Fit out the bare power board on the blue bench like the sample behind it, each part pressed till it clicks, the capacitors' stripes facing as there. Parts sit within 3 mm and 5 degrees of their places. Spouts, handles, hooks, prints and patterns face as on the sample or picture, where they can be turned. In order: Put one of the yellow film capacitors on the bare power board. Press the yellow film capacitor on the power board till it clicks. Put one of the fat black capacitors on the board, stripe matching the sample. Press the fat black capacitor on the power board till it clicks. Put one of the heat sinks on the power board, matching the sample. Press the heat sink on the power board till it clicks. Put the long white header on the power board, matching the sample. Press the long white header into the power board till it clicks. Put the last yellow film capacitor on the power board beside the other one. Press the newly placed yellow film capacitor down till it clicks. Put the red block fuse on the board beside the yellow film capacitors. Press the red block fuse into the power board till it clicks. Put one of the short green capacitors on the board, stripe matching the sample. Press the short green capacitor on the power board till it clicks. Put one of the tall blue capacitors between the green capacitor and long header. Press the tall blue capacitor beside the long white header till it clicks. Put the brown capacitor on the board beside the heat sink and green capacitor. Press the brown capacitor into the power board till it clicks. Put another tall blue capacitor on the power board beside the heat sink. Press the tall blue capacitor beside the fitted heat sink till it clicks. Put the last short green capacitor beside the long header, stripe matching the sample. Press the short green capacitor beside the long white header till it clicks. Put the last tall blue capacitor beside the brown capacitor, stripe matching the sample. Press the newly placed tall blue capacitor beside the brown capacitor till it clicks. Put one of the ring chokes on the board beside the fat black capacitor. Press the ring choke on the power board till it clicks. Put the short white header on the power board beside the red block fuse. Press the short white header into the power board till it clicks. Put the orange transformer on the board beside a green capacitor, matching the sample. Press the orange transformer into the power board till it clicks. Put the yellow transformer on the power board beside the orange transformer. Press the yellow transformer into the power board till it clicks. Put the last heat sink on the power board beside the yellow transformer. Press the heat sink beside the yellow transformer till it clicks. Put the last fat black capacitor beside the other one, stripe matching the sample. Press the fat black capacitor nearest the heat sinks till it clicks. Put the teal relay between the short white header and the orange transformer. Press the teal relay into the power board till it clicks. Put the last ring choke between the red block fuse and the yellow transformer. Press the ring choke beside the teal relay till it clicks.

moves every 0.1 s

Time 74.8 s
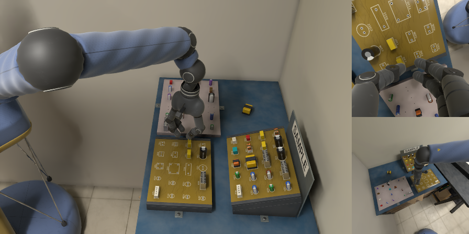C542 R509713470492600503413492548015t500479678i515517678m485516678e441588394

R499498500
R498494503t500501500
R497489508
R496487519e506495511
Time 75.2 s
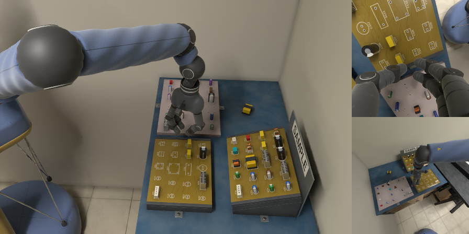C542 R508710472492600503413492548013t500481677i515517678m485516678e440587394

R495489530e512495517
R494492541
R494494549500500500500
R493497552
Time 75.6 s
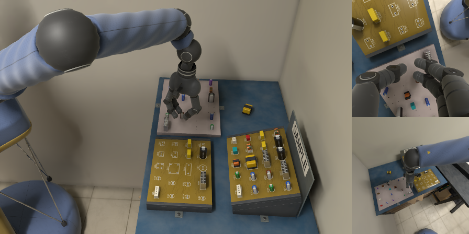C542 R506707488492600503413492548013t500482677i515517678m485516678e447584404

R492498553500500500500
R492498554
R492498554500501500500
R492499554
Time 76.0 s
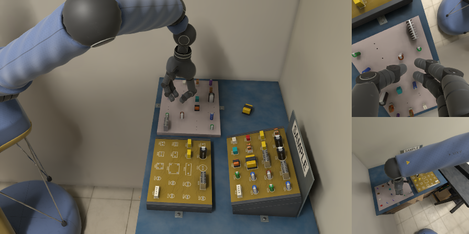C542 R503707515492600501413493549013t500482677i515517678m485516678e456581422

R492499553
R492498554
R492498554500500499500
R492499554
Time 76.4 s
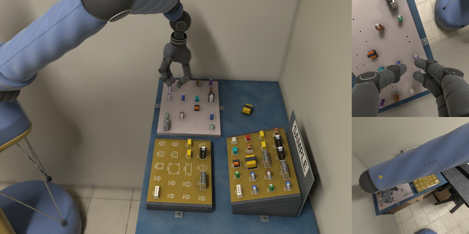C542 R500708539493600500413494549013t500482677i515517678m485516678e462577443

R493500554e515505542
R494503551e521517535
R494508546e525526531
R495515536e521524527
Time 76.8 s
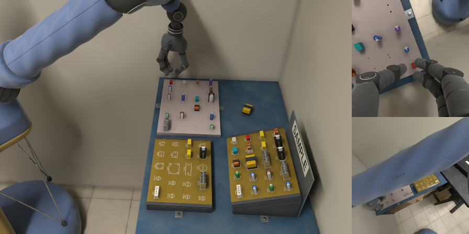C542 R498710558493600499413494549013t500482677i515517678m485516678e469581461

R496519526501501500500e515517523
R496517514e510512516
R497513506e507510507
R498507501e505508503
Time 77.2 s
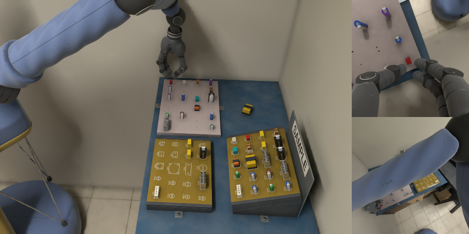C542 R497719566493600500413494549013t500482677i515517678m485516678e473586469

R499503499e504506501
R499500500500500500500e503504501
hold
hold
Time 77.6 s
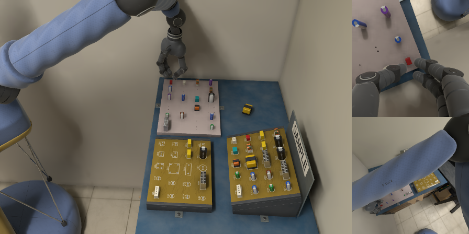C542 R497719566493600500413494549013t500482677i515517678m485516678e474587469

hold
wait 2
R499498499
hold
R498499499
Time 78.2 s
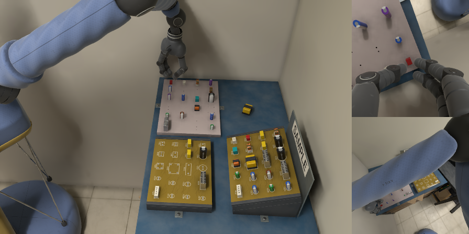C542 R497719566493600500413494549013t500482677i515517678m485516678e474587469

hold
hold
R499501500
R500504500
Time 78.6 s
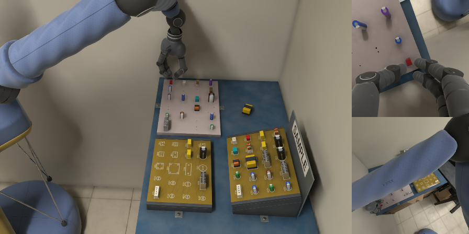C542 R497720566493600500413494549013t500482677i515517678m485516678e474587469

R500508500
R500510500500500499500
R500509499
R499506499
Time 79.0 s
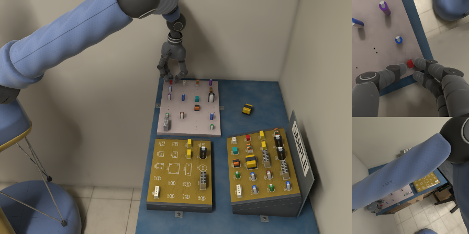C542 R498724566493600500413494549013t500482677i515517678m485516678e475589470

R498502500
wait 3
R498500500
hold
hold
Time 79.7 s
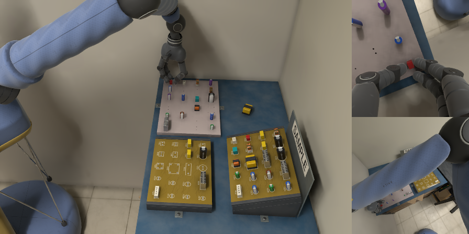C542 R497725566494600500413495549013t500482677i515517678m485516678e475589470

hold
R499500500500501501500
hold
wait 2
Rt500504500i500495500m500495500
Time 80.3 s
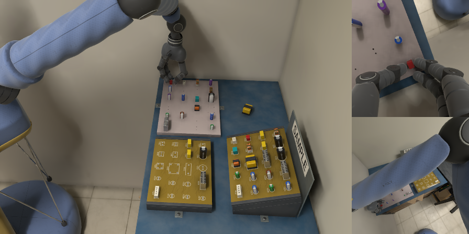C542 R498725566493600500414494550012t500482676i515517678m485516678e476589470

hold
Rt500505500i500495500m500495500
R498500500t500504500i500495500m500495500
Rt500499500i500500499m500495500
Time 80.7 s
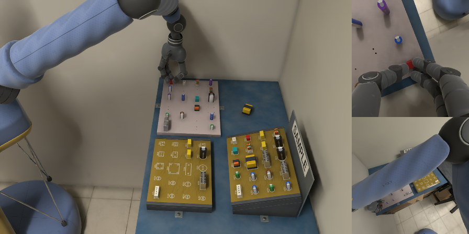C542 R498725566493600500414494550005t500485677i515513679m485512678e476589470

Rt500501500i500498499m500499500
Rt500502499i500497499m500500499
Rt500503499
hold
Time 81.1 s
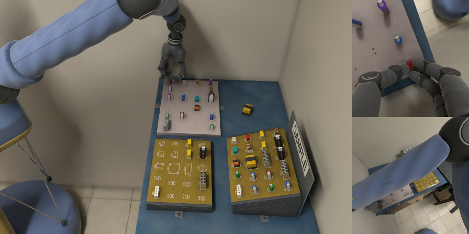C542 R498725566493600500414494550003t500486676i515513679m485509677e476589470

hold
hold
hold
R498498500
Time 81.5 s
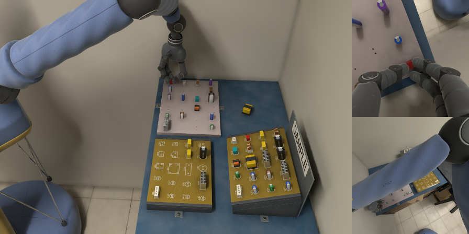C542 R498725566493600500414494550003t500486676i515513679m485509677e476589470

R498494500
R499489500
R499485500
R498486500
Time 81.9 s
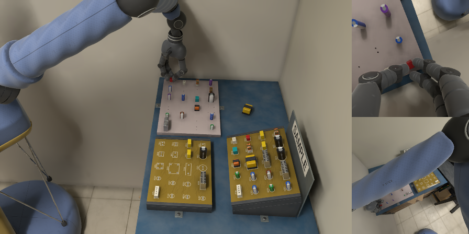C542 R497721566493600500414494550003t500486676i515513679m485509677e474588469

hold
R499497500
hold
hold
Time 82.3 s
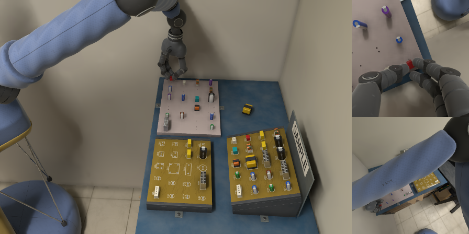C542 R498720566493600500414494550003t500486676i515513679m485509677e474587469

R498492499
R498485497
R499480488
R500480476
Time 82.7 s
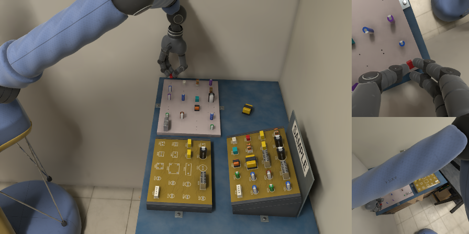C542 R498714562493600500414494550003t500486676i515513679m485509677e472585466

R501483462499500501500
R502489451499501502500
R502494446e496511452
R501497445499501501500t500501500i500496498
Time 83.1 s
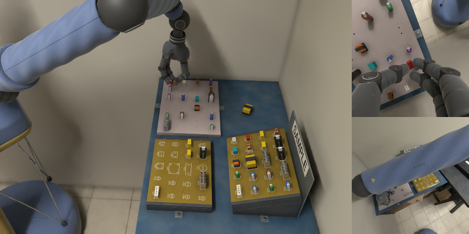C542 R499710541491600500414492551003t500486676i515513679m485509677e469586446

R502498446498501501500
R502498445498501501500
R501498445498501501500
R501499444498501501500
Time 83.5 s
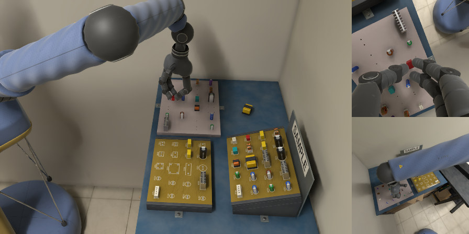C542 R500710516489599499415491552003t500485677i515513678m485509677e465591424

R502498445498501501500
R502498445498501502500
R501499448
R501499453498500501500e483503474
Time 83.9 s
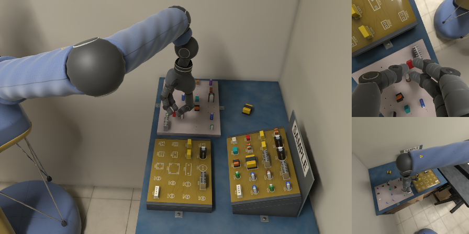C542 R501710493487599499416489553003t500485677i515513678m485509677e458600404

R502499453e475479486
R502500452498501500500e469460497
R501504455498501500500e474468498
R500510464e487492494
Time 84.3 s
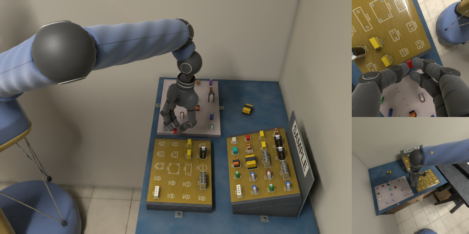C542 R502711476486599498417489554003t500485677i515513678m485509677e446588399

R501515477499500500500
R501516491
R499512499
R498505501
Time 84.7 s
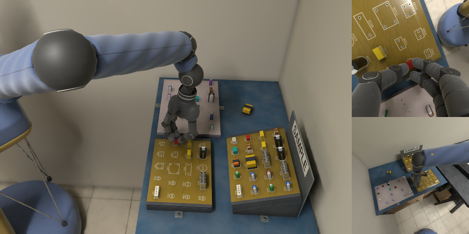C542 R503719470485599497417489554003t500485677i515513678m485509677e446591397

R498499501500500500500
hold
hold
Rt500503499i500498499
hold
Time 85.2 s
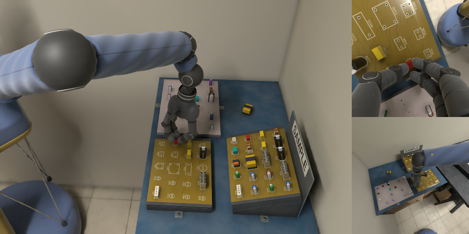C542 R503719470485599497417489554003t500485677i515513678m485509677e446591397

hold
R498499501
hold
hold
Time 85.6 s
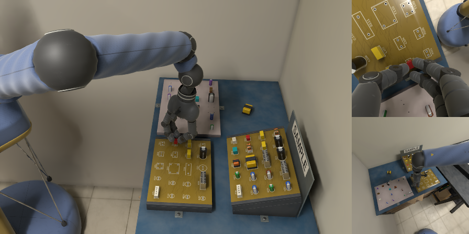C542 R503719470485599497417489554003t500486677i515513678m485509677e446591397

hold
R498498500500500497500
R498498500500500494500
R497497500500499494500
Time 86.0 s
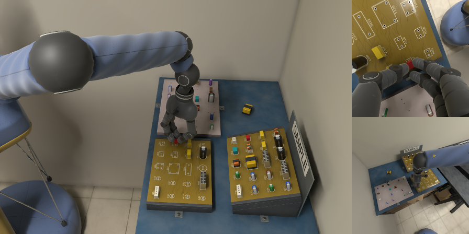C542 R503719470490599497416493554003t500486677i515513678m485509677e444591395

R497497500501499494500
hold
R499499500500500499500
hold
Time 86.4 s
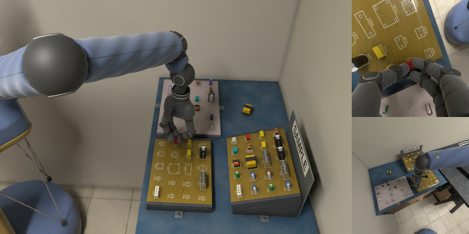C542 R503719470494600498415496553003t500486677i515513678m485509677e442591393

hold
hold
hold
R498498500
R498498499
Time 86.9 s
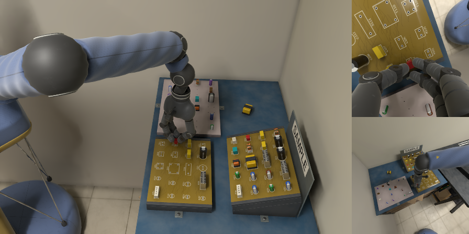C542 R503719470494600498416496553003t500486677i515513678m485509677e442591393

hold
hold
hold
R499500500
R499501500500499499500
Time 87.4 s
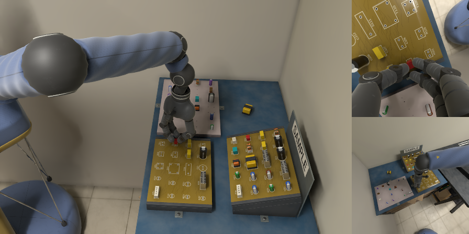C542 R502719470494600498416496553003t500486677i515513678m485509677e442591393

R498502500
R498502500
R499501501500497500500
R499500501500494500500
